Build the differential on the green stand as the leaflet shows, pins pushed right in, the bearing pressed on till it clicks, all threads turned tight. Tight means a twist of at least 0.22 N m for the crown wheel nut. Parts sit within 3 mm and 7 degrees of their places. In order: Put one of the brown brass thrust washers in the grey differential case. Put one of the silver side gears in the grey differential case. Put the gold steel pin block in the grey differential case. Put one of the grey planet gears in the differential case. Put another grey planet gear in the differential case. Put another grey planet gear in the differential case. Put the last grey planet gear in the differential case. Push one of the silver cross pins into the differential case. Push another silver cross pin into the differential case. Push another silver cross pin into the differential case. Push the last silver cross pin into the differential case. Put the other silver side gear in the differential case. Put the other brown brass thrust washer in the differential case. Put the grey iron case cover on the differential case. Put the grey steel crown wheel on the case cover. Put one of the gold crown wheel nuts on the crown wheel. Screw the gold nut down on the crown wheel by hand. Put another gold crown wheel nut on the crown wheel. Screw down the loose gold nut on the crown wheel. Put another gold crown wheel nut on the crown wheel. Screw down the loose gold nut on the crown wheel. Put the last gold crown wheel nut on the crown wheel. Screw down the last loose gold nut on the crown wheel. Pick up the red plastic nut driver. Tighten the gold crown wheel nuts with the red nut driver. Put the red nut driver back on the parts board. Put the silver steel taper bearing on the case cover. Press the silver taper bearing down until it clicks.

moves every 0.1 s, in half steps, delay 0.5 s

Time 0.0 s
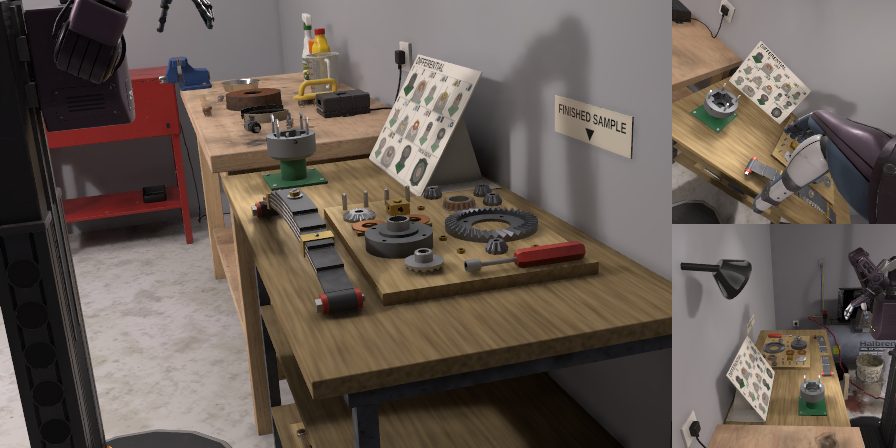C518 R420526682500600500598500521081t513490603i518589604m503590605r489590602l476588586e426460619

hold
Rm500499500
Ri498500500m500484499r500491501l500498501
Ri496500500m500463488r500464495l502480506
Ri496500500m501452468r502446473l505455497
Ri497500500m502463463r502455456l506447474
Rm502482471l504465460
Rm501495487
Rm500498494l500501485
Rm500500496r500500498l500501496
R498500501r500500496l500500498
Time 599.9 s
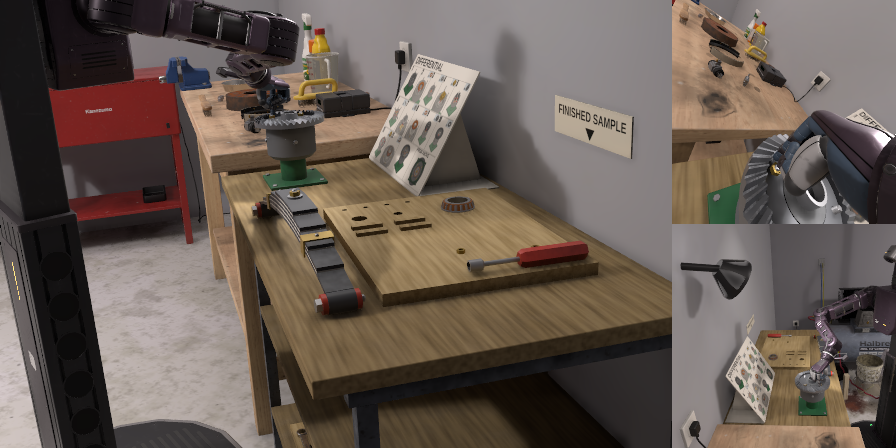C518 R456587751502597524554479582000t517537568i515540605m505537563r492534556l481532551e467536659

R474500497i500496499
R470496508
R470488512i501495498
R473480517
R484478532i501492498
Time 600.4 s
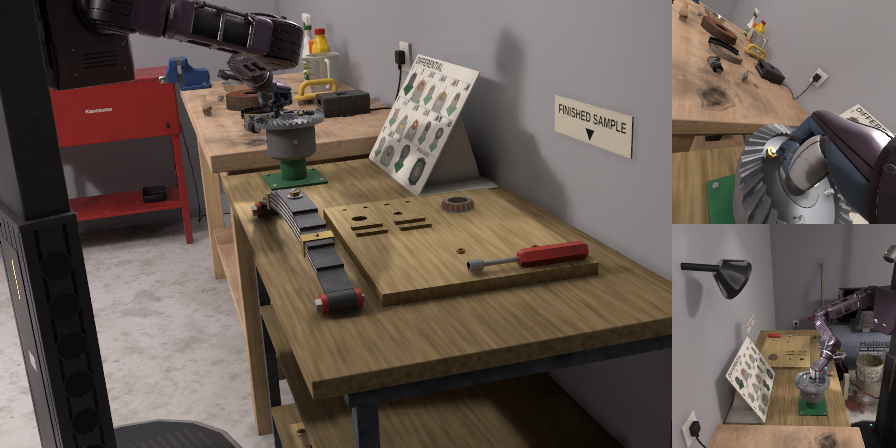C518 R456587746503597524554479582000t517537568i514546606m505537563r492534556l481532551e469537655

R494484543i501490497e493482528
R510506526i501492498
R513520505i500499500
R514518487i500502501
R515518480497500499500i499504501
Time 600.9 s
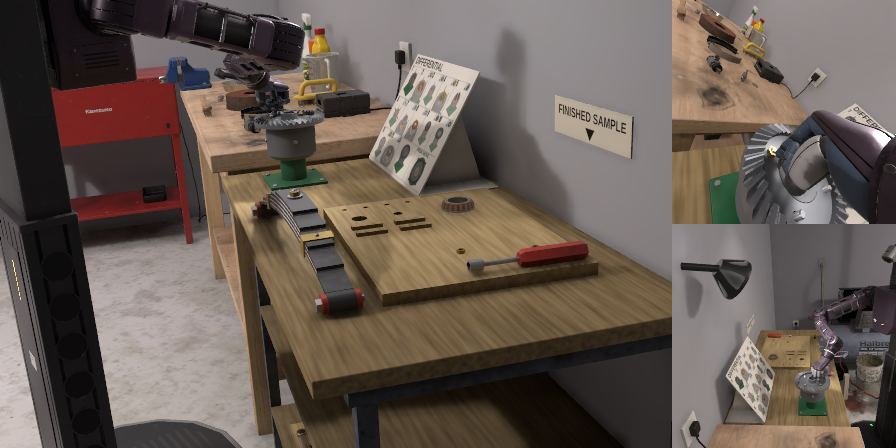C518 R453584748502597524554479582000t517537568i514543605m505537563r492534556l481532551e468536658

R508508480
R499504476
R489500477i500500501
R479498484
R471498496i500498499
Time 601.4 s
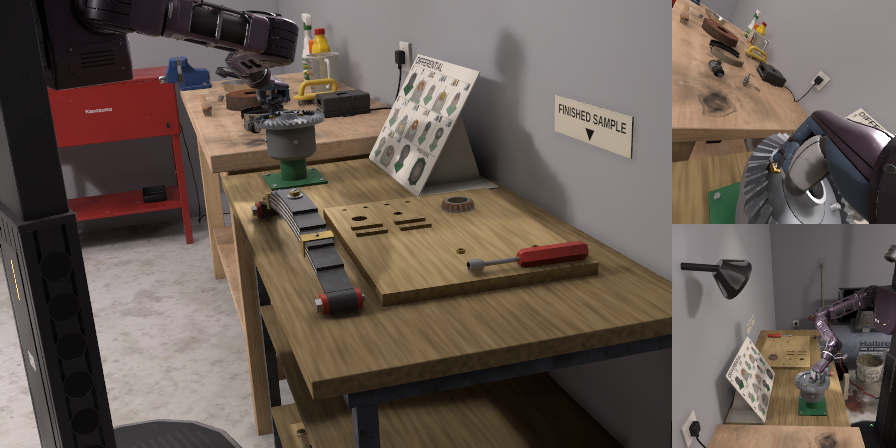C518 R456586750502597524553479582000t517537568i514541605m505537563r492534556l481532551e468536658

R470498508i501496499
R470488512i501495499
R473480517i501494498
R484478532i501494498
R492484544i501494498e493486528
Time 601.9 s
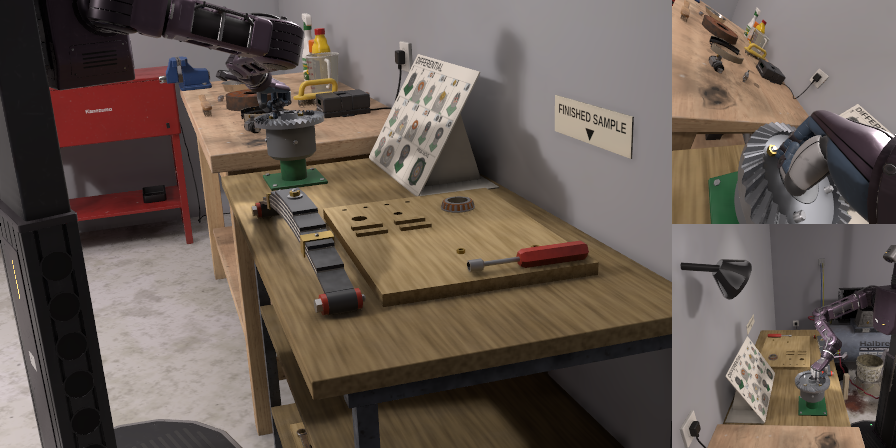C518 R455587745503597523554479582000t517537568i514546606m505537563r492534556l481532551e469537655

R503504530i501493498e495492518
R512518506i501496499
R515520486i500499500
R516520479i500502501
R510510480
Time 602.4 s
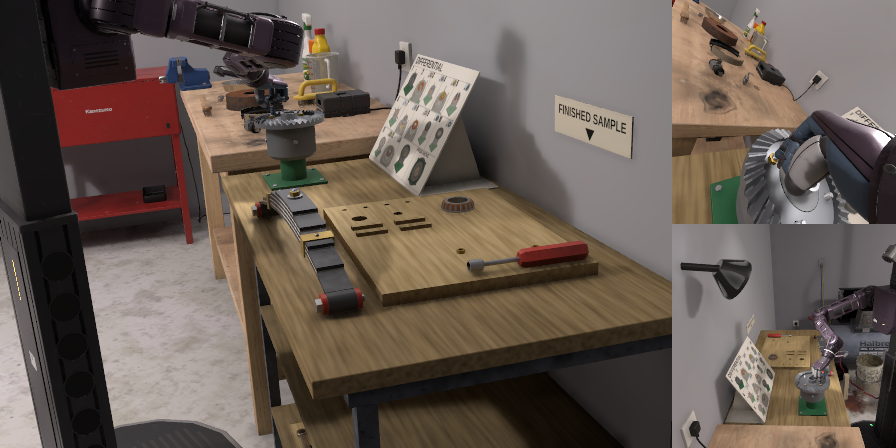C518 R453584750503597523553479582000t517537568i514541605m505537563r492534556l481532551e467535660

R499504476i499500500
R487500477i500498499
R477498484
R472498498
R471496509i501492498
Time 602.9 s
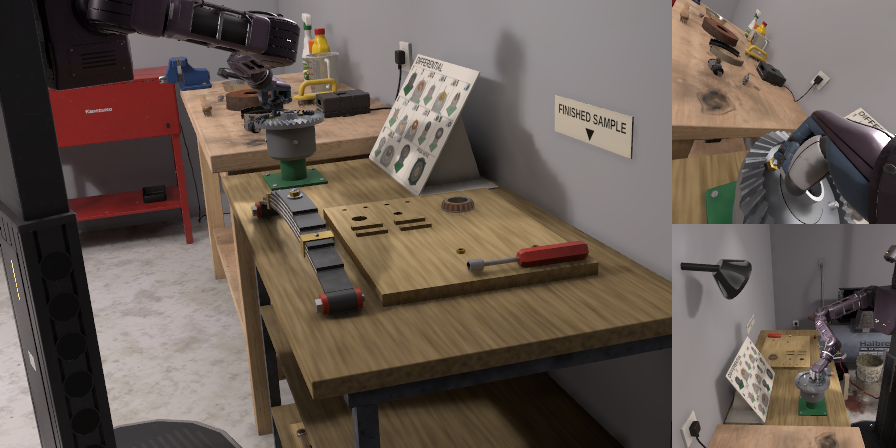C518 R457587749502597523553479582000t517537568i515542605m505537563r492534556l481532551e468536657

R471488514i501494498
R473480517i501493498
R482476533i501492497
R493480546i501494498
R492496539i500498499e493494521
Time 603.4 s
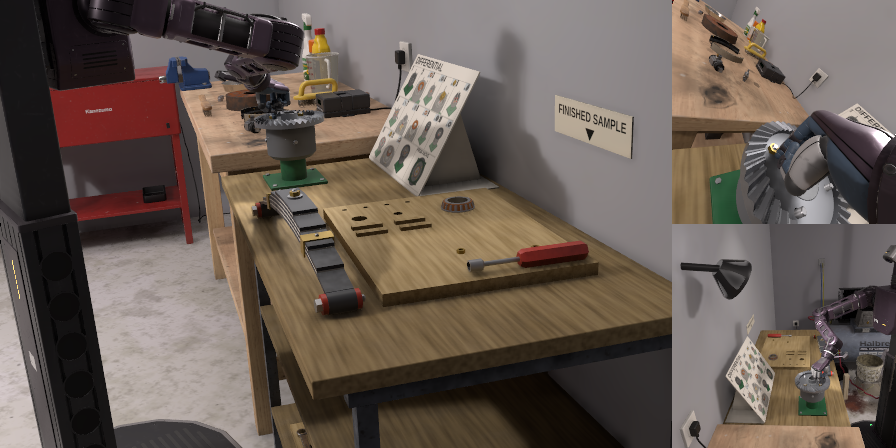C518 R455587745503597523554479581000t517537568i514544606m505537563r492534556l481532551e469537656

R490510525e496502506
R504516498i499503501e504506489
R513508481i499504502
R512500474
R503498474i500501500
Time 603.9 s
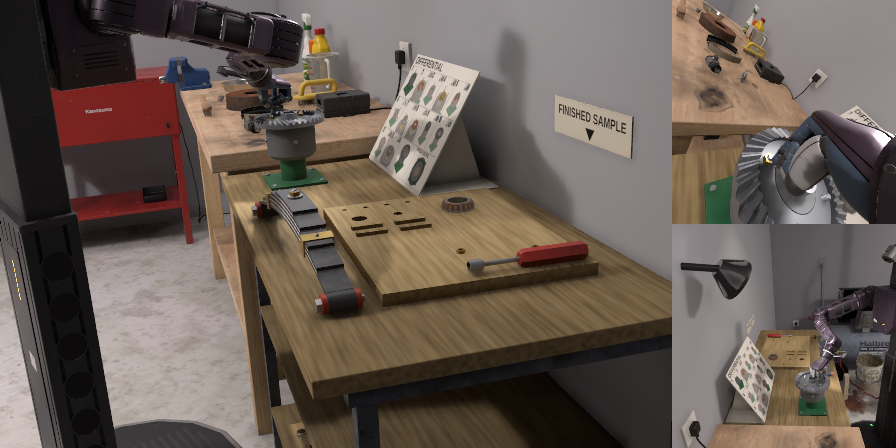C518 R455585750502597523553479582000t517537568i515535603m505537563r492534556l481532551e467535660

R488498479
R478498486
R472500498i501495499
R470498508i501493498
R471488514i501492498
